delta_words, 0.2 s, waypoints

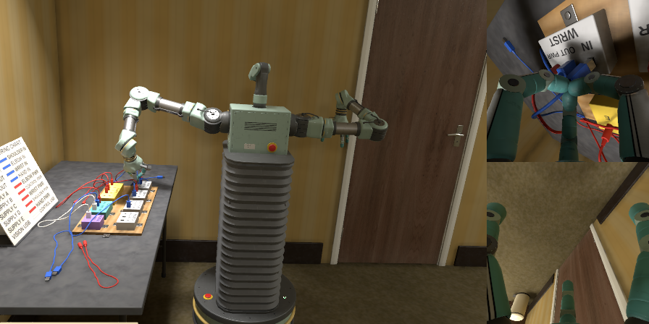R 547 446 2094, 0 100 0, -9 0 100, 142, tips 0 -82 147, 71 41 147, -71 41 147. L -472 632 1812, 7 82 57, 17 55 -82, 1, tips 0 9 130, 8 -2 133, -8 -2 133. Base. Camera 719, 2 27 96, 100 -7 0

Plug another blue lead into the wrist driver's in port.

R right 0 L right 2 down 3 near 1 tipleft 2 close 1t500498499i488504492m512504492 B500500500
